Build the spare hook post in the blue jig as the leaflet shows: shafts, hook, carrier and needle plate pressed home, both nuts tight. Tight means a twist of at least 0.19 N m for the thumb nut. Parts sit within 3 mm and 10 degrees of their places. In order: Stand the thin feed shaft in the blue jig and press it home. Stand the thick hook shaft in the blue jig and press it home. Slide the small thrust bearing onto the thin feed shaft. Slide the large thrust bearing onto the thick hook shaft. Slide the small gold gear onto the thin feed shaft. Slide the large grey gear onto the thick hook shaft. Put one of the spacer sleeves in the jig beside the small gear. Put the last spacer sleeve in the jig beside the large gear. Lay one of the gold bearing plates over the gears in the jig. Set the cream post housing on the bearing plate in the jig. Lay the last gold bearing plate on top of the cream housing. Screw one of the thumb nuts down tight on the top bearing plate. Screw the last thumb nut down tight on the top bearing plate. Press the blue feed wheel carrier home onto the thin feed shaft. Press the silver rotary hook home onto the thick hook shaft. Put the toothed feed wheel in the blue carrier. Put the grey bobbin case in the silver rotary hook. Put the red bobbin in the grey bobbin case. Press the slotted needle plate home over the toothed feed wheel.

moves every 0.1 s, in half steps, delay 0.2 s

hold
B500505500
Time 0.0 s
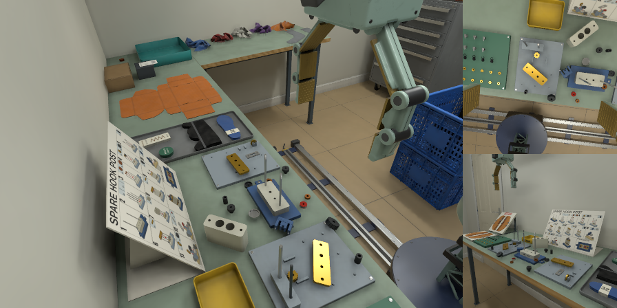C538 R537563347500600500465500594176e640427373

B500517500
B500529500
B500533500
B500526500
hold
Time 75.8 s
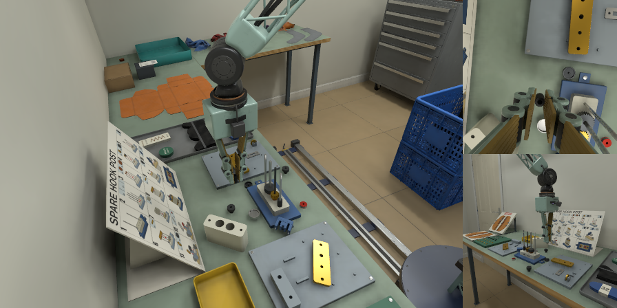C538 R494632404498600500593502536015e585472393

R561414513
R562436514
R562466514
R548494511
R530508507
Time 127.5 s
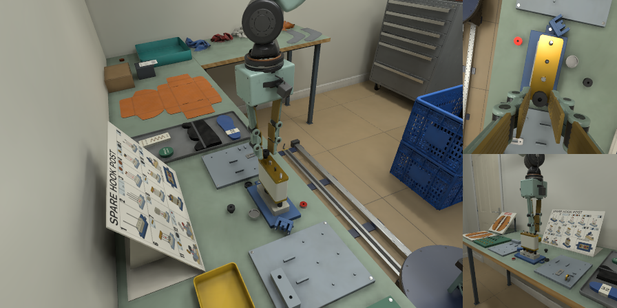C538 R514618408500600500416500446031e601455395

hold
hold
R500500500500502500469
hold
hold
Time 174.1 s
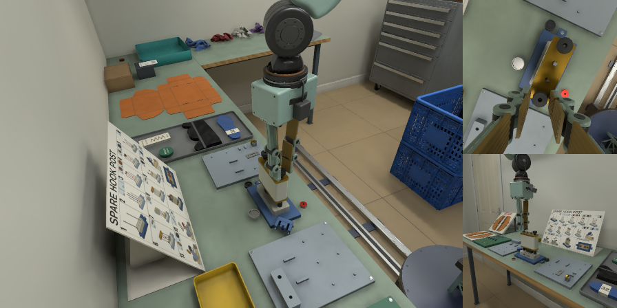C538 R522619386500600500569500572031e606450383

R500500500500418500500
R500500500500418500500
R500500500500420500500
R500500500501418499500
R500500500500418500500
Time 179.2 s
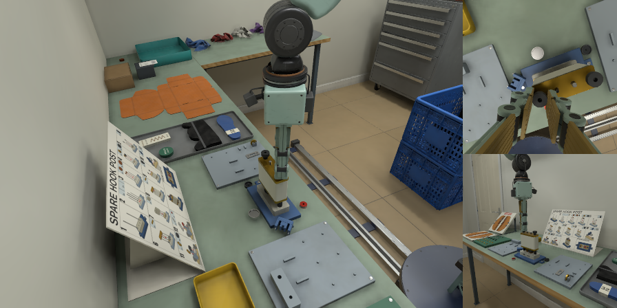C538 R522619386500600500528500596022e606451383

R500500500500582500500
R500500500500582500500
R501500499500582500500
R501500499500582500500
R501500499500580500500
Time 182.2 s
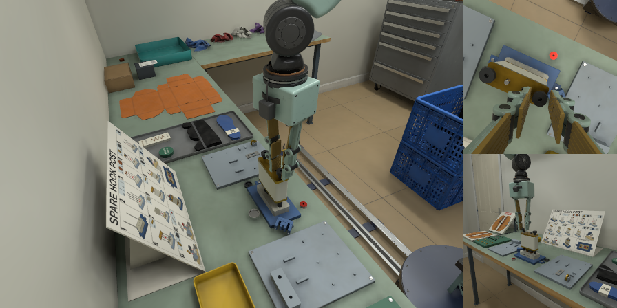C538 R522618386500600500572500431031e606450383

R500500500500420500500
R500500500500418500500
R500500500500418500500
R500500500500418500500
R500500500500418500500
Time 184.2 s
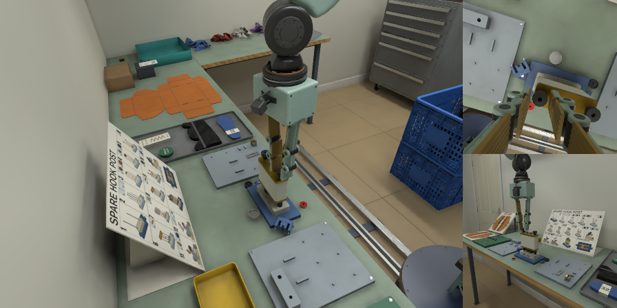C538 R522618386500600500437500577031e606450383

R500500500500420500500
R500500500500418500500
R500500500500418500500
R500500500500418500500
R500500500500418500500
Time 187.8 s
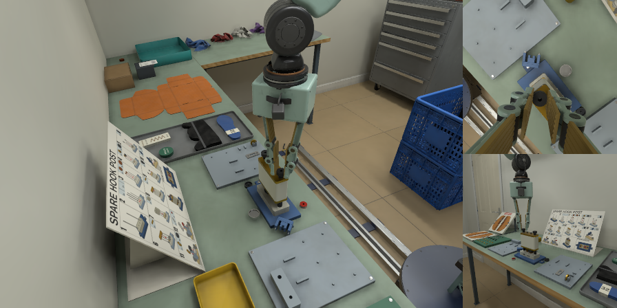C538 R522618386499600500418500557022e606450383

R501500501500582500500
R501500501500582500500
R500500500500582500500
R500500500500582500500
R500500500500582500500
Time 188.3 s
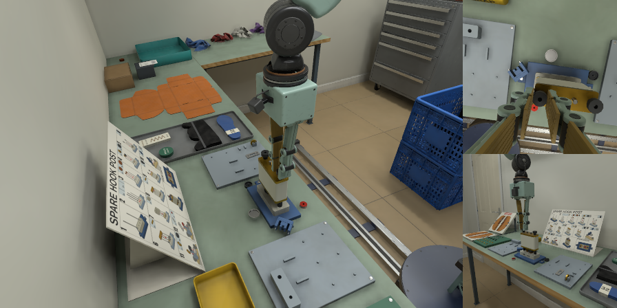C538 R522618386500600500478500598022e606450383

R501500501500582500500
R500500500500582500500
R500500500500582500500
R501500499500582500500
R500502500500582500500
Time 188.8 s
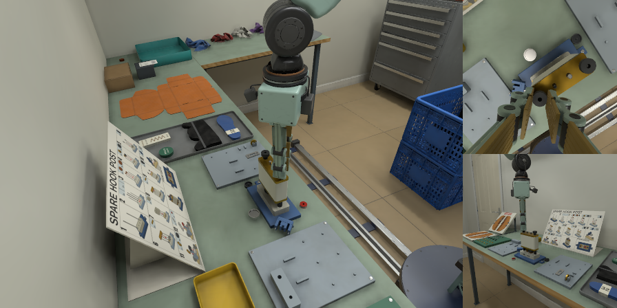C538 R522618386500600501551500586022e606450383

R500502500500582500500
R500502500500582500500
R500502500500582500500
R500502500500582500500
R500502500500582500500
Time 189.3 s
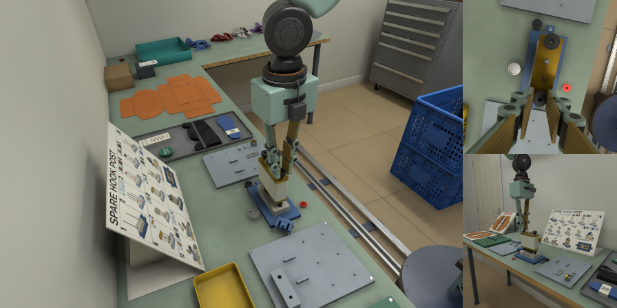C538 R522618386500600500596500527022e606451383

R500502500500582500500
R500502500500582500500
R500502500500582500500
R500502500500582500500
R500502500500582500500
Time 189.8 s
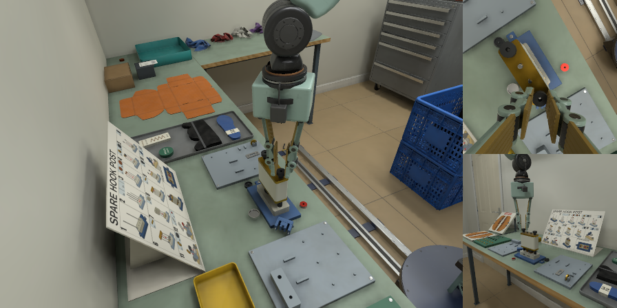C538 R522619386500600500589500453022e606451383

R500502500500582500500
R500502500500582500500
R500502500500580500500
R500502500500554500500
R500502500500522500500
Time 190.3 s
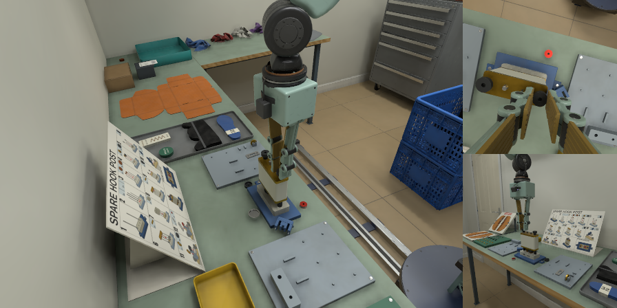C538 R522619386500600500532500405022e605451383

hold
hold
R500502500500498500510
R500502500500498500509
hold
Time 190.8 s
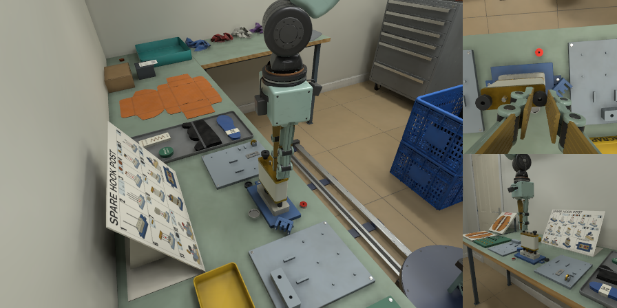C538 R522619386500600500515500401022e606451383

hold
R500498500500498500500
R500498500500472500500
R500498500500438500500
R500500500501420501500
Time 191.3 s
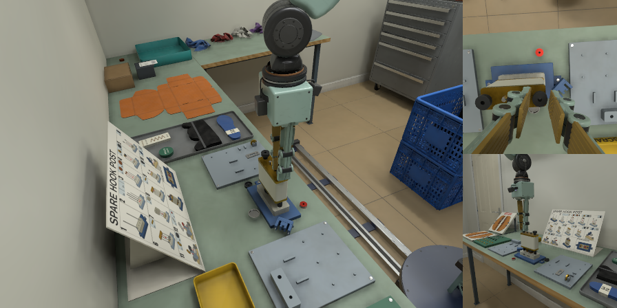C538 R522619386500600500523500403031e605451383

R500500500500416500500
R501500499500418500500
R500500500500418500500
R500500500500418500500
R500500500500418500500
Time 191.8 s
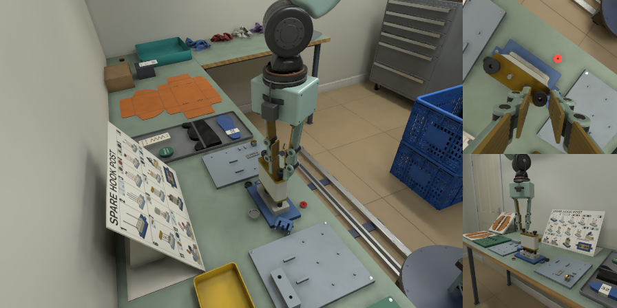C538 R522619386500600500584500445031e606450383

R500500500500420500500
R500498500500420500500
R500500500500418500500
R500500500500418500500
R500500500500418500500
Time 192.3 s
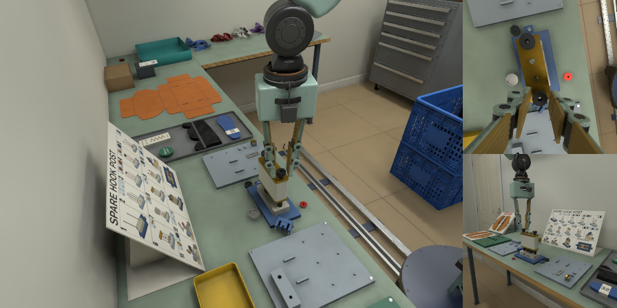C538 R522618386500600500599500517031e606450383

R500500500500418500500
R500502500500418500500
R500500500500420500500
R500500500500420500500
R500500500500418500500
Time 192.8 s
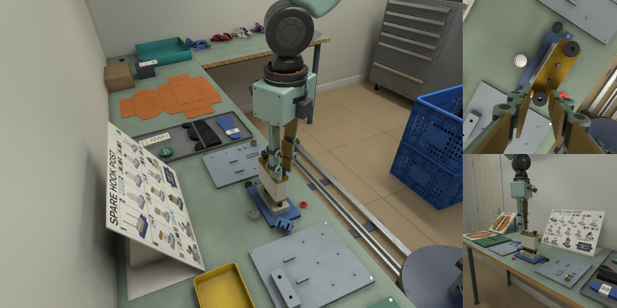C538 R522619386500600500560500580031e606450383

R500500500501418499500
R500500500501418499500
R500500500500418500500
R500500500500418500500
R500500500500420500500
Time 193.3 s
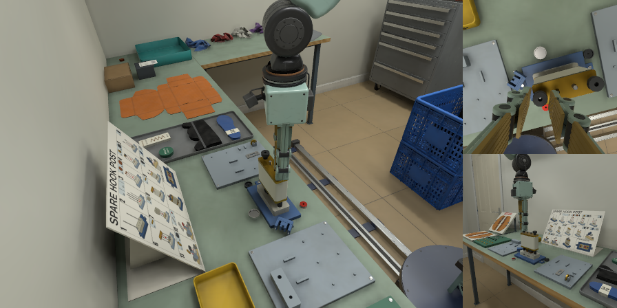C538 R522619386500600500489500599031e606451383

R500500500500420500500
R501500501500418500500
R500500500500418500500
R500500500500418500500
R500500500500418500500
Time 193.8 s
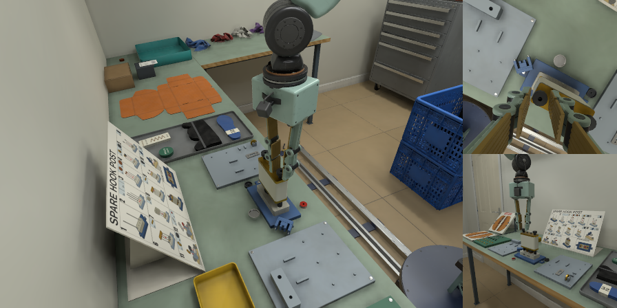C538 R522619386500600500424500565031e606450383

R500500500500420500500
R500500500500418500500
R500500500500418500500
R500500500500418500500
R500500500500418500500
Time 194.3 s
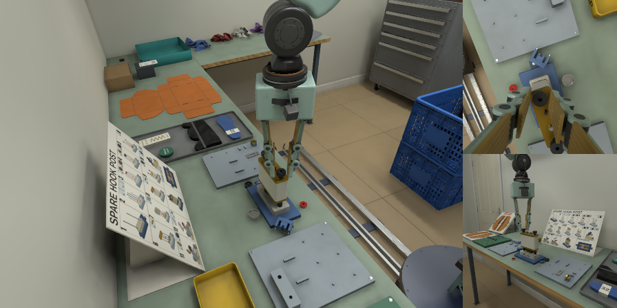C538 R523619386500600500400500495031e606450383

R500500500500418500500
R500500500500420500500
R500500500500420500500
R500500500500436500500
R500500500500468500500
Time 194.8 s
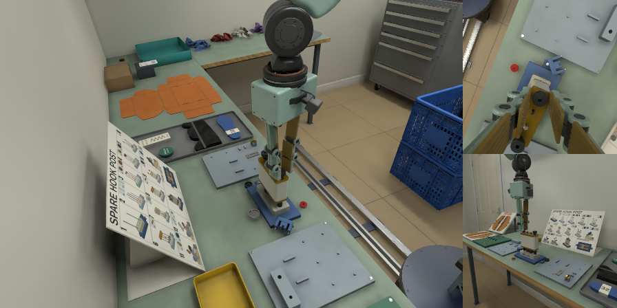C538 R522619386500600500431500428031e606450383

R500500500
hold
hold
R500500500500500500469
hold
hold
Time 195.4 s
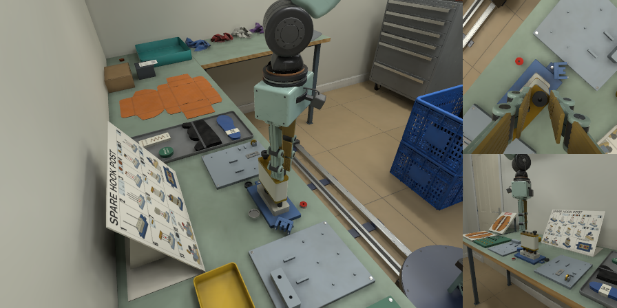C538 R522619386500600500442500419031e606450383

hold
hold
hold
R500500500500518500500
R500500500500550500500
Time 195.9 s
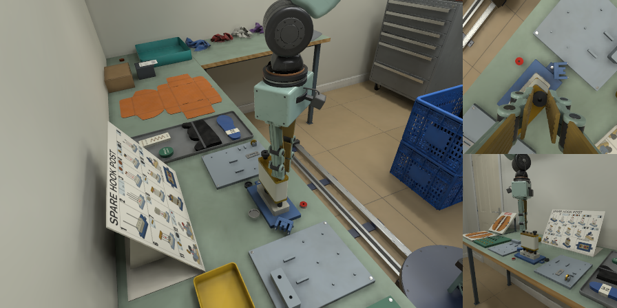C538 R522619386500600500442500419022e606450383

R500500500500574500500
R500500500500582500500
R500500500500582500500
R500500500500580500500
R500500500500580500500
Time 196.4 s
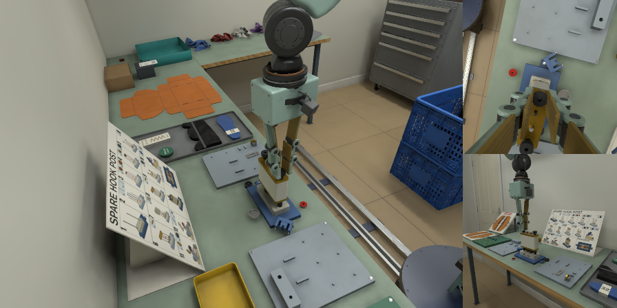C538 R522619386500600500405500468022e606450383

R500500500500582500500
R501500501500584500500
R501500501500584500500
R501500501500584500500
R500500500500584500500
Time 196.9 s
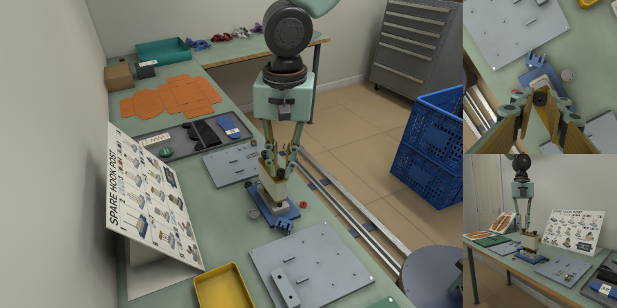C538 R522619386500600500409500542022e606451383

R501500501500586500500
R501500501500586500500
R501500501500584500500
R501500501500584500500
R501500501500584500500
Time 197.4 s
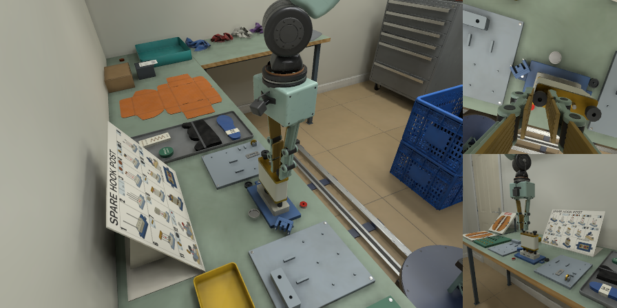C538 R522619386500600500465500594022e606451383

R501500499500582500500
R501500499500582500500
R500500500500582500500
R501500501500582500500
R500500500500580500500
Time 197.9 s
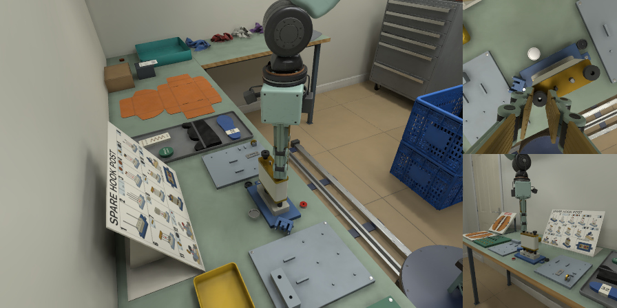C538 R522619386500600500540500592022e606451383

R501500499500582500500
R501500499500582500500
R500500500500582500500
R500500500500582500500
R500500500500580500500
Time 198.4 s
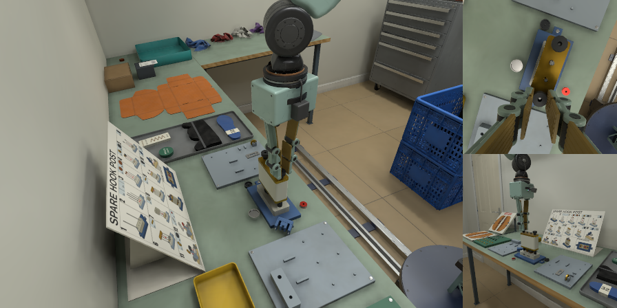C538 R522619386500600500592500540022e606450383

R501500499500580500500
R500500500500582500500
R500500500500582500500
R500500500500582500500
R500500500500580500500
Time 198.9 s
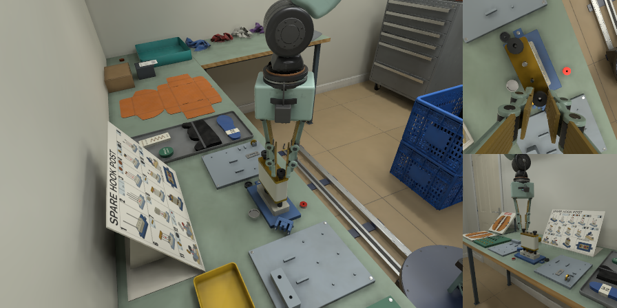C538 R522619386500600500594500466022e606450383

R500500500500582500500
R500500500500582500500
R500500500500580500500
R500500500499582501500
R500500500499568501500
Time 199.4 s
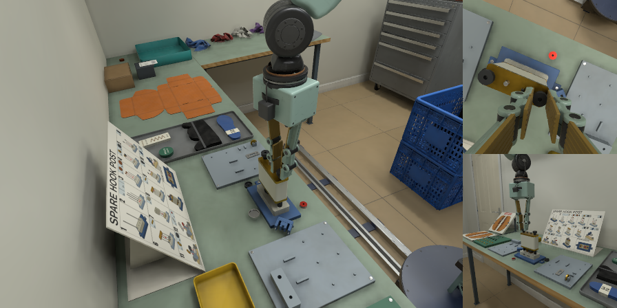C538 R522619386500600500546500411022e606450383

R500500500500536500500
hold
hold
R500500500500498500510
R500500500500500500509
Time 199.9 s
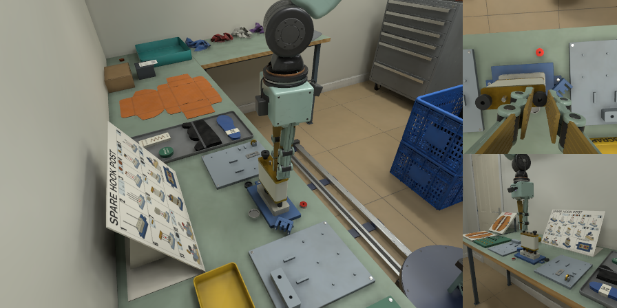C538 R523619386500600500516500401022e606450383

hold
hold
R500500500500496500500
R500500500500468500500
R500498500500438500500
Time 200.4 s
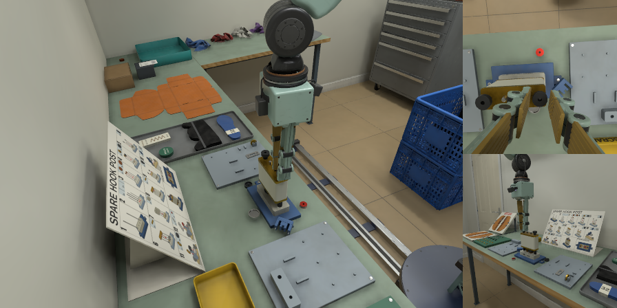C538 R522619386500600500517500402031e606450383

R500498500500422500500
R500498500500418500500
R500500500500418500500
R500500500500418500500
R500500500500418500500
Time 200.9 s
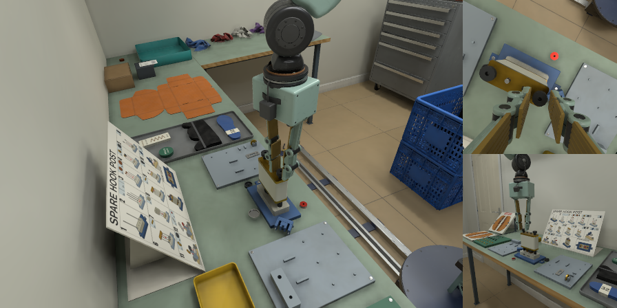C538 R522618386500600500575500434031e606450383

R500500500500418500500
R500500500500418500500
R500500500500418500500
R500500500500418500500
R500500500500418500500
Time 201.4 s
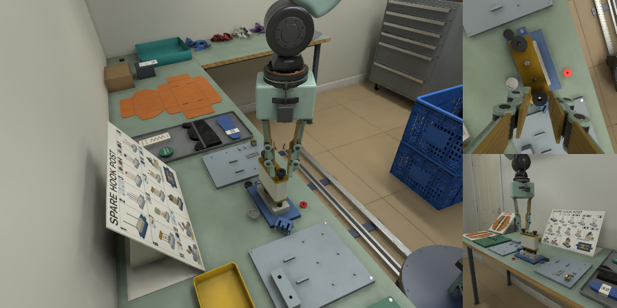C538 R522618386499600500600501503031e606450383

R500500500501420499500
R500500500501420499500
R500500500500418500500
R500500500500418500500
R500500500500418500500
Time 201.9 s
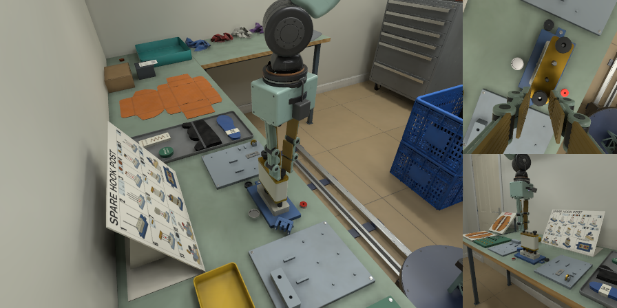C538 R522618386500600500571500571031e606450383

R500502500500418500500
R500500500500418500500
R500500500500420500500
R500500500500420500500
R500500500500418500500
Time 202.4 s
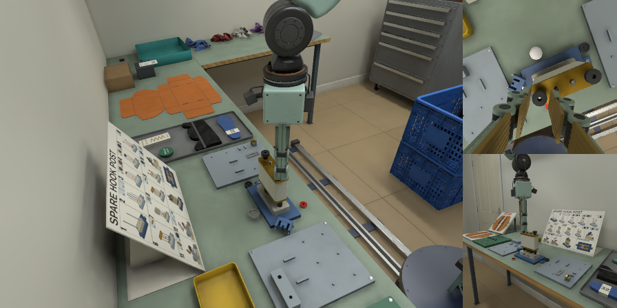C538 R522619386500600500503500600031e606450383

R500500500500418500500
R500500500500418500500
R500500500500418500500
R500500500500418500500
R500500500500418500500
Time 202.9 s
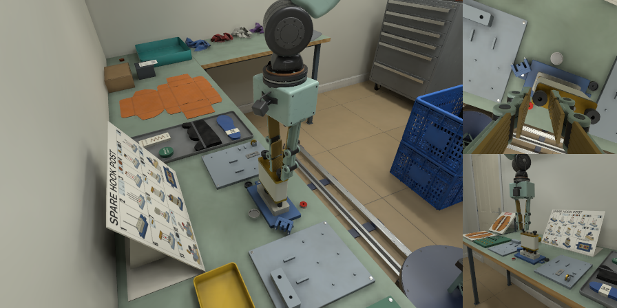C538 R522619386500600500434500575031e606450383

R500500500500420500500
R500500500500420500500
R500500500500418500500
R500500500500420500500
R500500500500442500500
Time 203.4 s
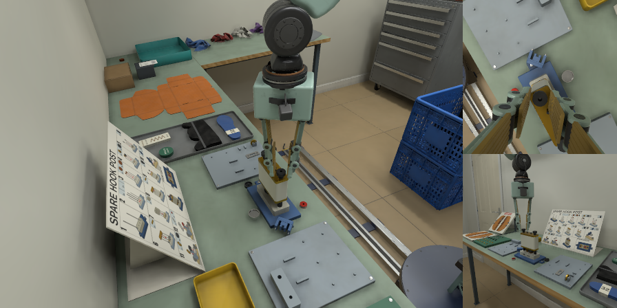C538 R522619386500600500400500509031e606451383

hold
hold
R500500500500500500500
hold
hold
R500500500500500500469
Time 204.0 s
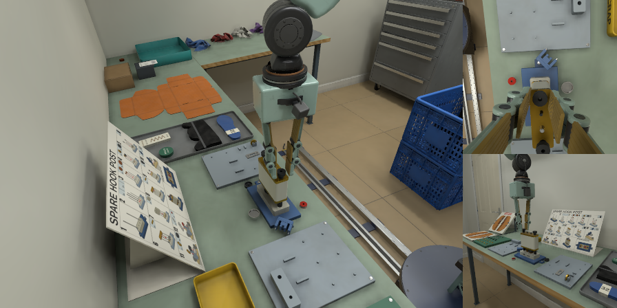C538 R522619386500600500402500483031e606451383

hold
hold
hold
R500500500500502500500
R500500500500526500500
R500500500500558500500
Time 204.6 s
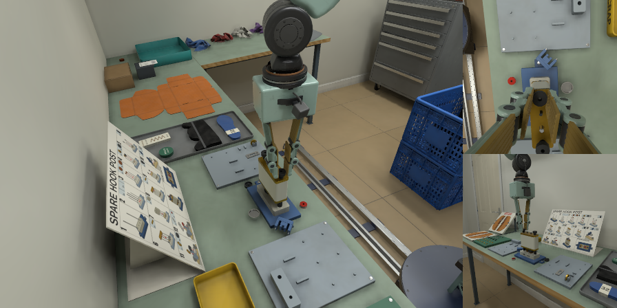C538 R522619386500600500401500483022e606451383

R500500500500576500500
R500500500500580500500
R500500500500582500500
R500500500500582500500
R500500500500582500500
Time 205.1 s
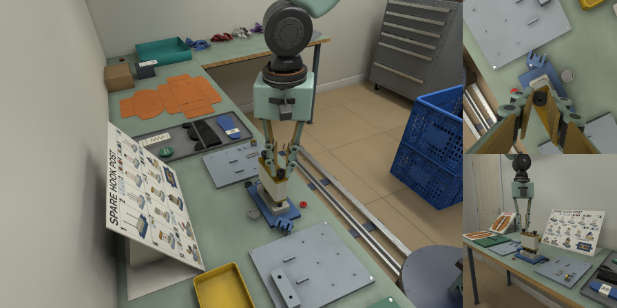C538 R522619386500600500408500539022e606450383

R500500500500582500500
R500500500500582500500
R500500500500582500500
R500500500500582500500
R500500500500582500500
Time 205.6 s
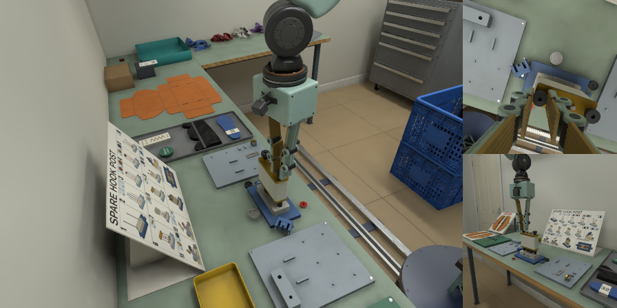C538 R522619386500600500460500592022e606450383

R500500500500582500500
R500500500500582500500
R500500500500582500500
R500500500500582500500
R500500500500582500500
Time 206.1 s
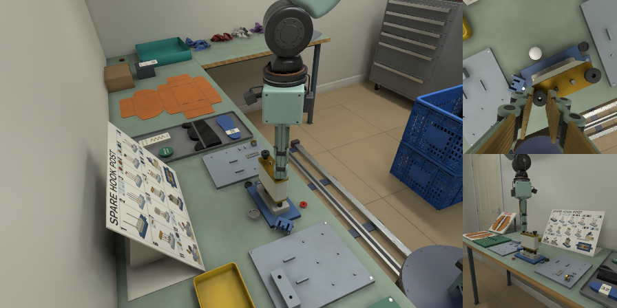C538 R522619386500600500534500594022e606450383

R500500500500582500500
R500500500500582500500
R500500500500576500500
R500500500500566500500
R500500500500558500500
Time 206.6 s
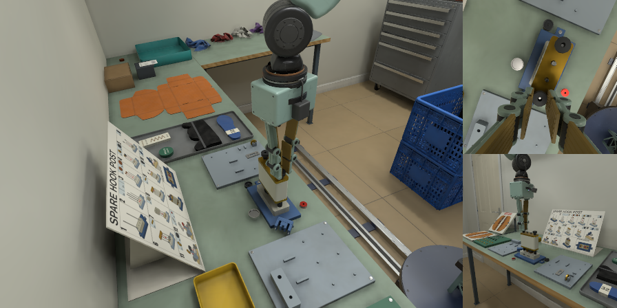C538 R522619386500600500589500546022e606451383

R500500500500556500500
R500500500500544500500
R500500500500524500500
hold
hold
